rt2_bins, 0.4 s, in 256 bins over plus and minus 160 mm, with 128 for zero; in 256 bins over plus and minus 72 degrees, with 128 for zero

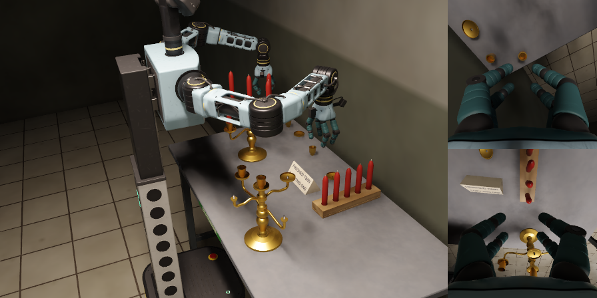R 464 -321 1060, 0 0 -100, 15 -99 0, 50, tips 19 -33 131, 19 33 131, -19 33 131, -19 -33 131. L 527 373 959, -1 0 -100, -89 46 0, 28, tips 19 22 131, 19 -22 131, -19 -22 131, -19 22 131. Base. Camera -214 -1556 1828, 23 84 -50, 95 -30 -7

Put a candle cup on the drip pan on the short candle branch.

0 128 128 128 128 128 128 140 128 128 128 128 128 128 128 128 128 128 128 128 129 131 68 128 128 158 191 128 128 128 128 128 128 128 128 128 128 128 128 128 128 128
